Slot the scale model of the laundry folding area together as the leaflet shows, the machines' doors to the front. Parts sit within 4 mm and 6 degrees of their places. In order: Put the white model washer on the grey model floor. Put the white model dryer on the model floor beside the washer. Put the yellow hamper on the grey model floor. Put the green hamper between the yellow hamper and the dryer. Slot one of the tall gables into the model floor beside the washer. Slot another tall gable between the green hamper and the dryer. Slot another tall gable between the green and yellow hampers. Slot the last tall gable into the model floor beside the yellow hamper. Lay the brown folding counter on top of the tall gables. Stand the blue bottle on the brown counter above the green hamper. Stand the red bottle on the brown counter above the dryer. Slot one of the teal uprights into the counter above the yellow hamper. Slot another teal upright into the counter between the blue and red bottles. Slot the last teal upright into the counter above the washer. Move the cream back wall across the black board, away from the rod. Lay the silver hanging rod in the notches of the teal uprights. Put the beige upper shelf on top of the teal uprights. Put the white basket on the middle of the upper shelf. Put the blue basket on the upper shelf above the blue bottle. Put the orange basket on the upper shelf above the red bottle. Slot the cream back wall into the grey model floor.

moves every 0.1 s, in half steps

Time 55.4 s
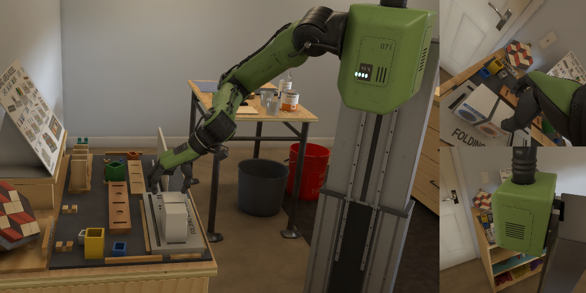C520 R476635543488598518403492476062t516509624i523586626m506585625r490541566e518579615

R429494448499506504500t500503500i500500499m500498500
R420504440497506503500t500511499i500496499m500494499r500500498
R420504440499504502500t500502500i500499500m500498500r500499500
R418504442500504500500t499497500m500501500r500500501
R418504442500504497500r500500501
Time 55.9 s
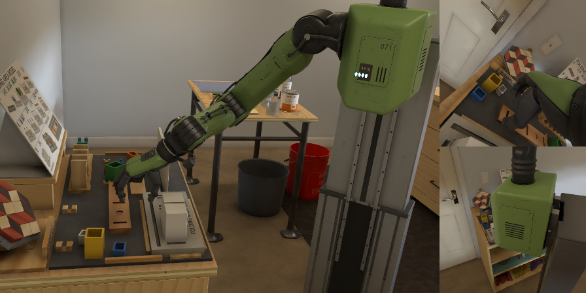C520 R456637528488598518402492481057t515511624i523584625m506583625r490540566e516591595

R420504440498504496500
R420506440499504494500
R420510440499504492500
R426514445499502492500
R450518463498500493500
